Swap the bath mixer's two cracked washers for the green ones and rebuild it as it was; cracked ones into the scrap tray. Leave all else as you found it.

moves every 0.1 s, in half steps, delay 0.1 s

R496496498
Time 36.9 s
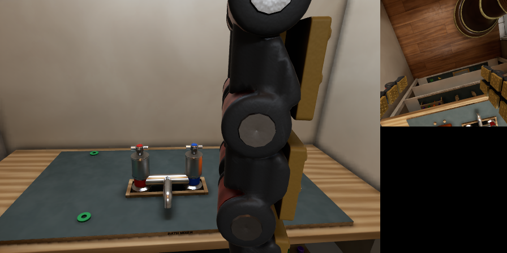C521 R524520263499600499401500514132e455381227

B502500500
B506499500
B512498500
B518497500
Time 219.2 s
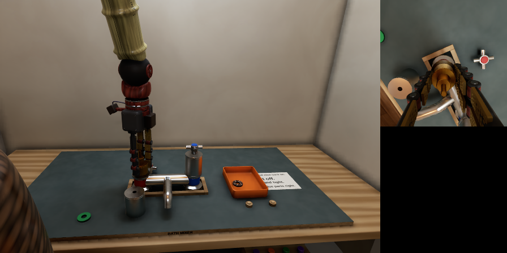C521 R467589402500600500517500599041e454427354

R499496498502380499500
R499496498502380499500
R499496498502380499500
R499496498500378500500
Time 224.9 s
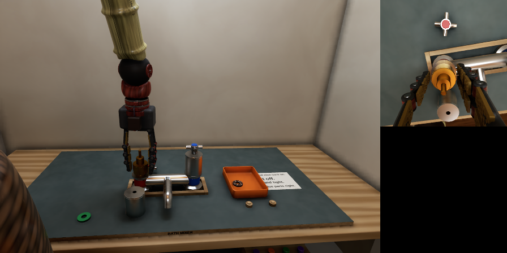C521 R467588402499600500600501496053e454426354

R500496500500500500460
R501498497502500499460
R501498497502500499460
hold
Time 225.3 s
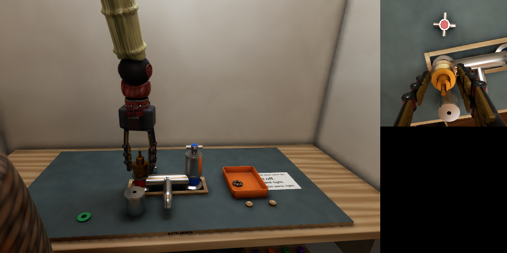C521 R467588402500600500600500495051e454426354

R501496497500500500460
R501496497500500500460
R501496497500500500490
R501496497500500500490
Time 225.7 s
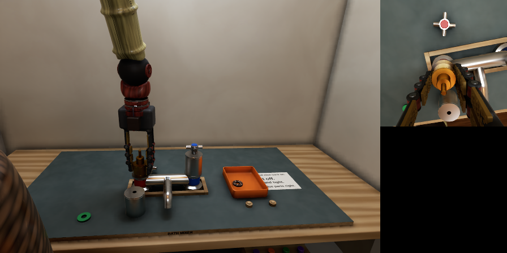C521 R467588402500600500600500495042e454426354

R501496497500500500490
hold
R501496497500492500500
R501496497500454500500
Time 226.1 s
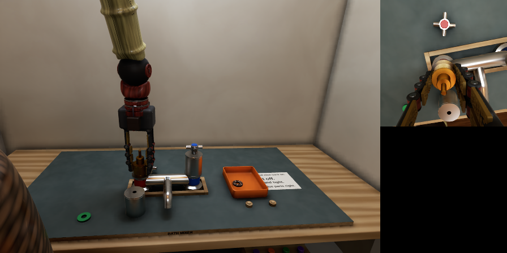C521 R467588402500600500600500495041e454426354

R501496497500410500500
R499496498500384500500
R499496498500380500500
R499496498499380498500
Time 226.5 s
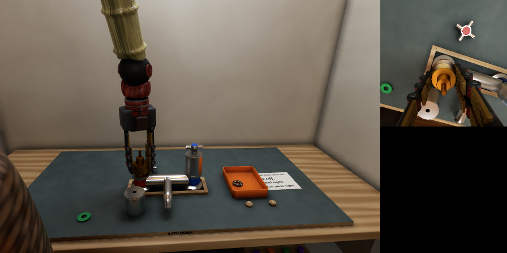C521 R467588402500600500585500553041e454426354

R499496498501380497500
R499496498502378499500
R499496498502378499500
R499496498502378499500
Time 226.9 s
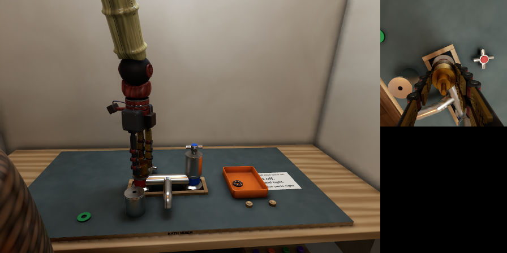C521 R467588402500600500517500599041e454426354

R498496497502380499500
R498496497502380499500
R498496497502380499500
R498496497502378499500
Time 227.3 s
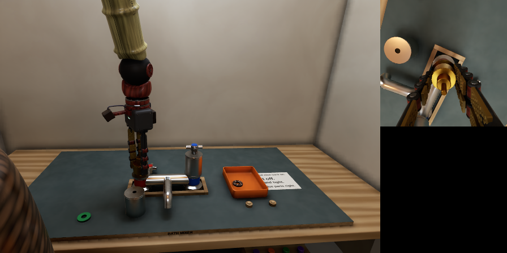C521 R467588402500600500438500579041e454426354

R498496497502378499500
R498496497502378499500
R499496496502380499500
R499496496502380499500
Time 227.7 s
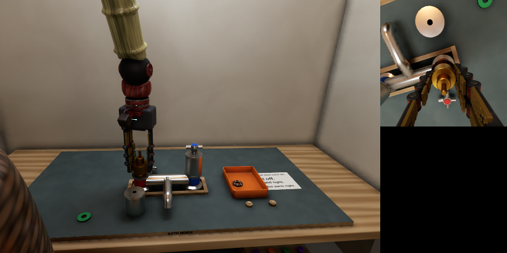C521 R467588402499600500400499506041e454426353

R499496496501380497500
R499496496501380497500
R499496496501380497500
R499496496502378499500
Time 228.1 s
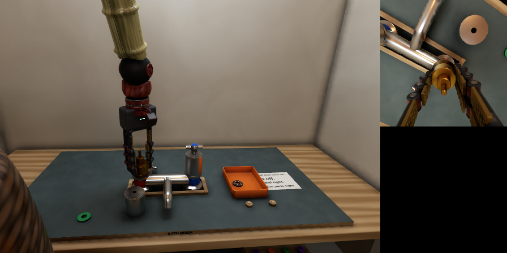C521 R467588402499600500428499431041e454427353

R499496496502378499500
R501496497503378498500
R501496497503380498500
R501496497502380499500
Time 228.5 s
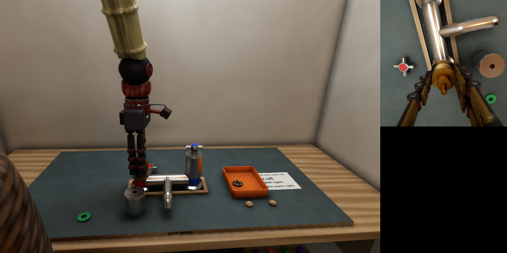C521 R467588402499600499504499400041e454427353

R501496497502380499500
R501496497502378499500
R501496497504386499512
R501496497503426501500
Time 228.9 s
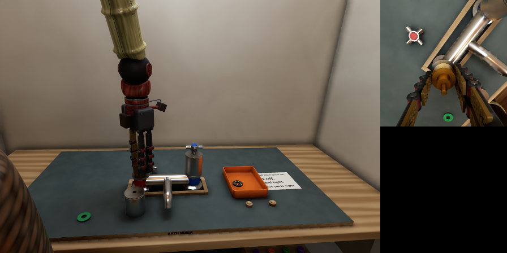C521 R467588402500600499577499436041e454427353

R501496497503470501500
hold
hold
hold
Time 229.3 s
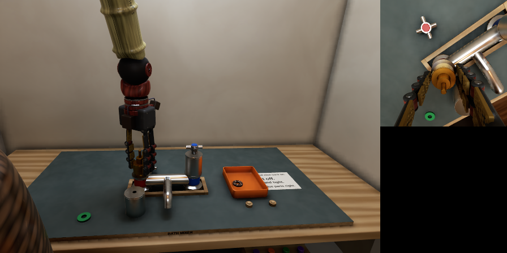C521 R467588402500600500589500455053e454426353

hold
hold
R502498499500546500500
R502498499500592500500
R499498498501618502500
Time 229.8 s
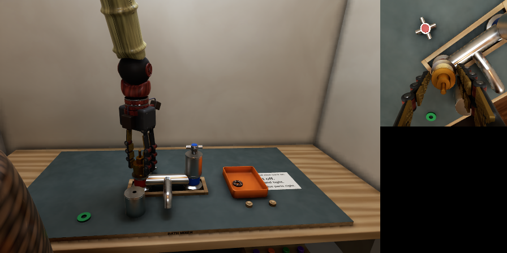C521 R467588402500600500584500446053e454426353

R499496498501620502500
R501496497500622500500
R502496499500622500500
R499498498500620500500
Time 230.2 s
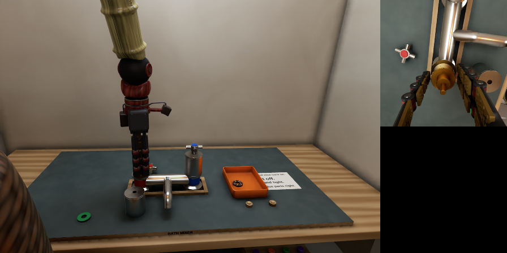C521 R467588402500600500517500402053e454426353

R499498498501620502500
R501496497499620503500
R501496497499622503500
R502496499500620500500
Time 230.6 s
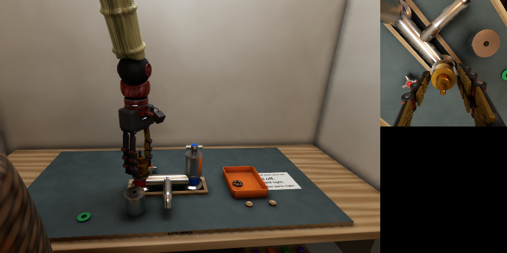C521 R466588402500600500439500421053e454426353

R501498497500620500500
R501496497501620502500
R501496497501622502500
R502496499500620500500
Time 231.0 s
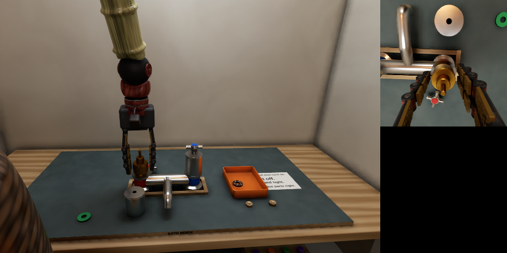C521 R467588402500600500400500493053e454426353

R501498497498620501500
R499498498499620503500
R499498498501622502500
R502496499501620502500
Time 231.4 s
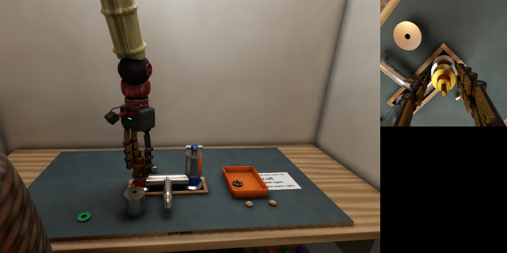C521 R467588402500600500428500569053e454427353

R501496497500620500500
R501496497500620500500
R499496498500620500500
R499496498501622502500
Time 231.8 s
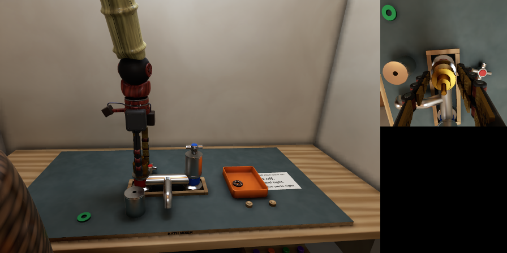C521 R467588402500600500503500600053e454426353

R500496500501622502500
R501498497501620502500
R502498499501620502500
R501498497500620500500
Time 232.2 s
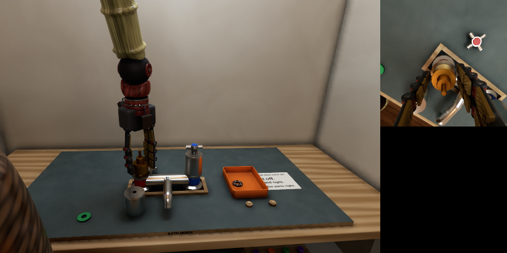C521 R467588402500600500576500565053e454426353

R501496497498614501500
R499496498500574500500
hold
R501498497500504500500
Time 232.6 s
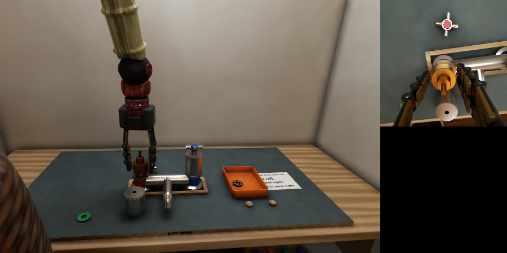C521 R467588402500600500600500497053e454426353

R501496497500500500460
R501496497500500500460
R499496498500500500460
R501498497
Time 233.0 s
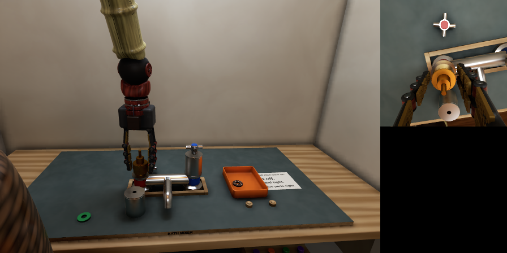C521 R467588402500600500600500495053e454426353

hold
R502496499501500502460
R501496497501500502460
R501496497500500500490
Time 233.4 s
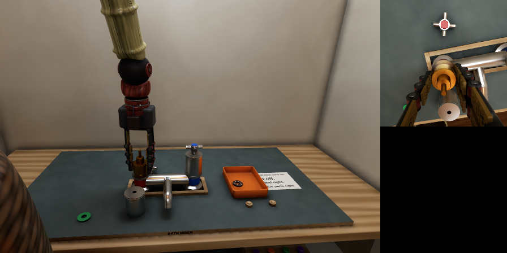C521 R467588402500600500600500495042e454427353

R501496497500500500490
R501496497500500500490
R501496497502492499500
R501496497502452499500
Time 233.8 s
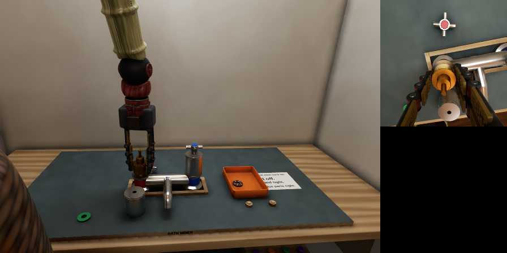C521 R467588402500600500600500495042e454426353

R502496499502410499500
R502496499499386498500
R500496500501380497500
R500496500501378497500
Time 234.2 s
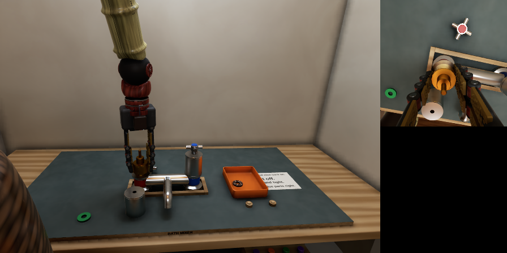C521 R467588402499600500590500544041e454426353

R500496500502378499500
R500496500502380499500
R500496500502380499500
R500496500502380499500
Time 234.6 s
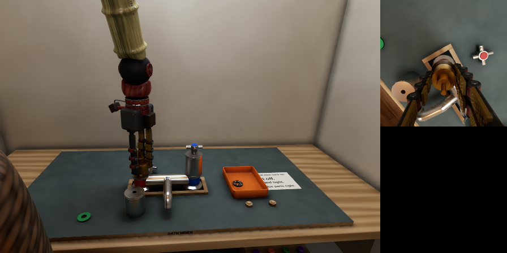C521 R467588402500600499527501596041e454427353

R500496500502378499500
R500496500502378499500
R500496500502380499500
R499496498502380499500
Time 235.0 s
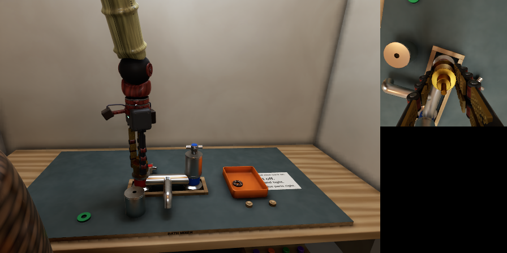C521 R467588402500600499447501585041e454427353

R499496498503380501500
R499496498503378501500
R499496498502378499500
R499496498502380499500
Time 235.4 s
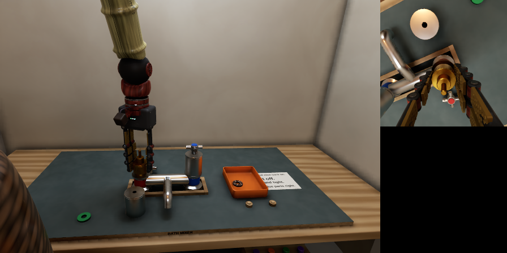C521 R467588402500600500401500517041e454426353

R499496498500380500500
R499496498500380500500
R499496498502380499500
R499496498502380499500
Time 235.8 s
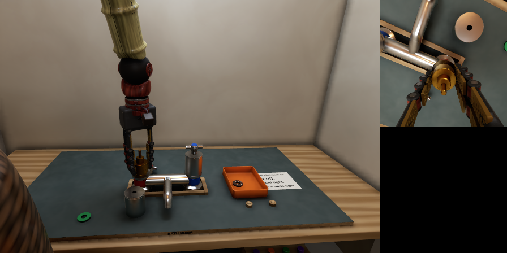C521 R467588402500600500421500438041e454426353

R499496498502378499500
R499496498502378499500
R499496498502380499500
R499496498502380499500
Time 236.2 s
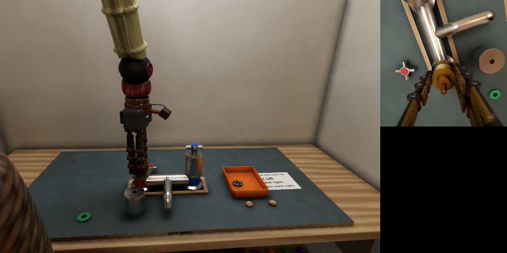C521 R467588402499600500493500400041e454426353

R499496498502378499500
R499496498502378499500
R501496497502388499512
R501496497502426499500
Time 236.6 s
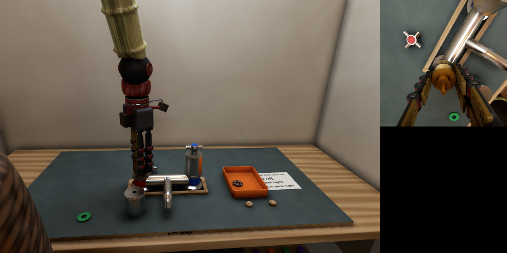C521 R467588402500600499570500428041e454426353

hold
hold
hold
hold
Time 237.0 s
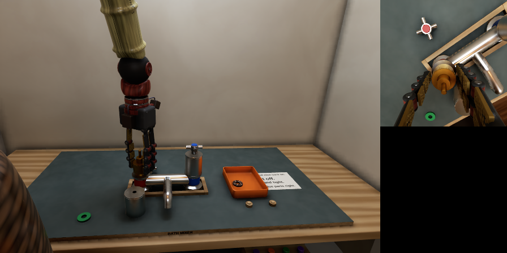C521 R467588402500600500589500455054e454426353

hold
hold
R499498498501546502500
R499498498501592502500
R501496497500618500500
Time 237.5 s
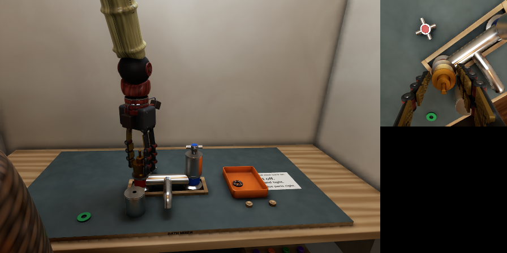C521 R467588402500600500584500446054e454426353

R501496497500618500500
R501496497501618502500
R501498497501620502500
R502496499498620501500
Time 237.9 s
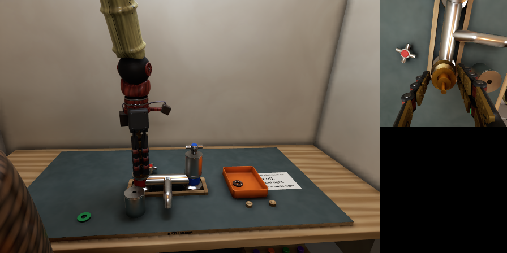C521 R466588402500600500518500402053e454426353

R499498498498620501500
R500496500501620502500
R501498497501620502500
R501496497500620500500
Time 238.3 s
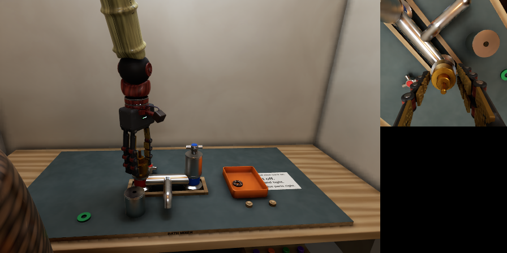C521 R467588402500600501431500427054e454426353

R499498496498612501500
R501496497500572500500
R502496499500530500500
hold
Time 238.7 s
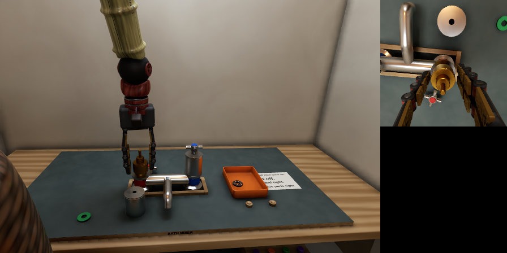C521 R467588402500600500402500480053e454426353

R499496498501500502460
R501498497501500502460
R501498497500500500460
hold
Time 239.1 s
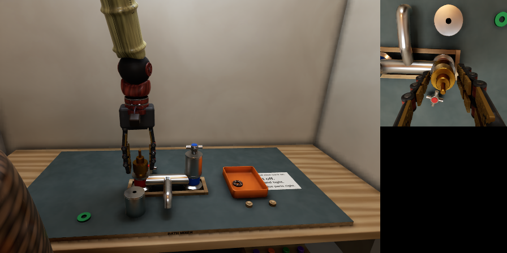C521 R466588402500600500402500482053e454426353

R499496498500500500460
R499496498500500500460
R499496498500500500490
R501496497500500500490
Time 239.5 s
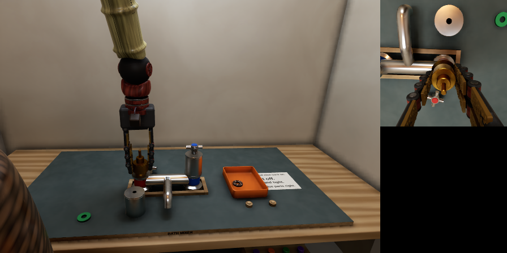C521 R467588402500600500402500482042e454426353

R501496497500500500490
hold
R499496498500492500500
R499496498500454500500
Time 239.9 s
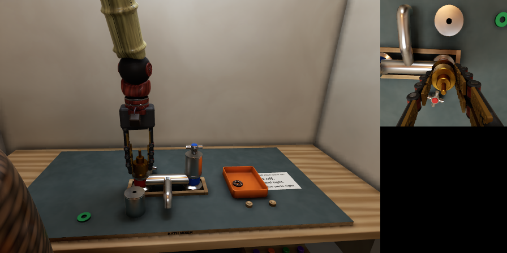C521 R467588402500600500402500482041e454426353

R499496498500410500500
R499496498502386499500
R501496497502380499500
R501496497502380499500
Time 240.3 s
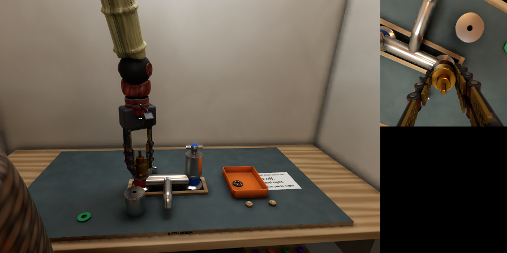C521 R467588402500600500422500437041e454426353

R501496497502380499500
R499496498502380499500
R499496498502380499500
R499496498502380499500
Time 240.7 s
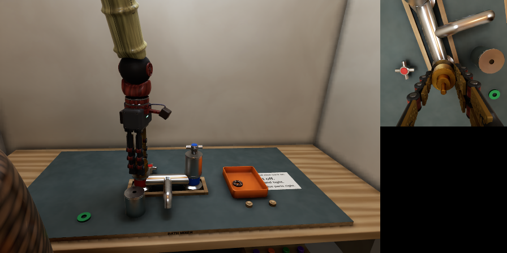C521 R467588402499600500494499400041e454426353

R499496498502380499500
R499496498502380499500
R501496497502388499500
R501492497502426499500
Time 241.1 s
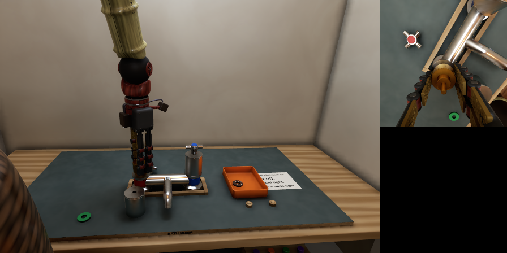C521 R467588402500600500570500428041e454426353

R502490499
R500490500
hold
hold
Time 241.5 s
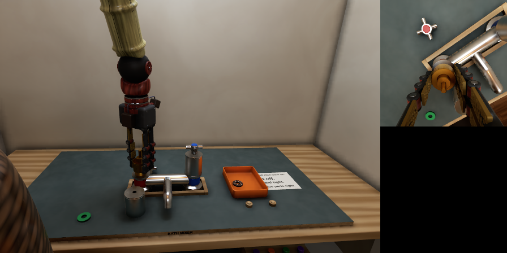C521 R467587402500600500589500455041e454426352

R501496497
hold
R501480497
R501454497
R501428497
R501416497
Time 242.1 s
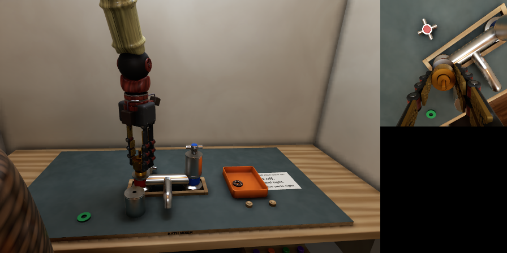C521 R467583402500600500589500454041e453423351

R492416496498498501500
R479416494
R456438488500494500500
R426470479500488500500
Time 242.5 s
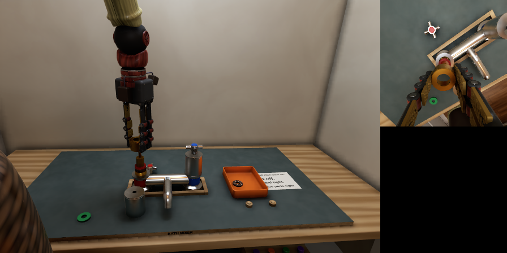C521 R465567401500600500589500455041e451411344

R410516473498486501500
R417554476498486501500
R437584482
R458602487501494502500
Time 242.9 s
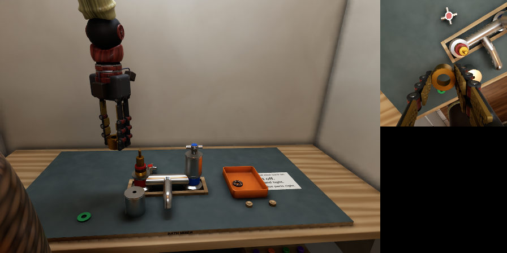C521 R450568397501600500593499463041e442410343

R474608491
R486610493
R493598493503502501500
R498580497
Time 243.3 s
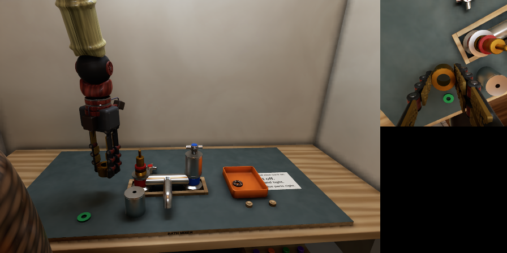C521 R443593396500600499594500465041e439429355

R501556497
R502534499
R502518499500500500513
R502506496500500500500
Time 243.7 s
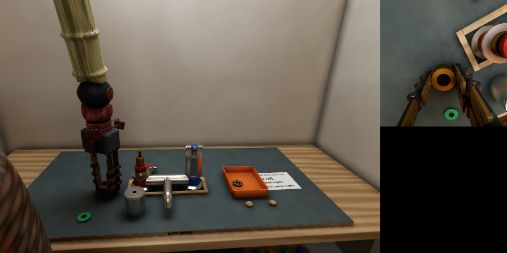C521 R442603396500600500593500464041e439436358

hold
hold
hold
hold
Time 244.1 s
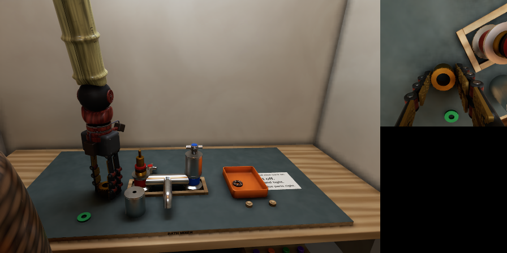C521 R442604395500600500593500464051e439437358

R502496499
hold
hold
R502474499
R502448499500500500485
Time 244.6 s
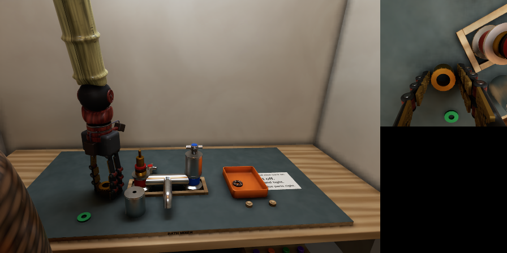C521 R442604395500600500593500464054e439437358

R502422499
R505412497500502500500
R509400499
R516396502498504501500
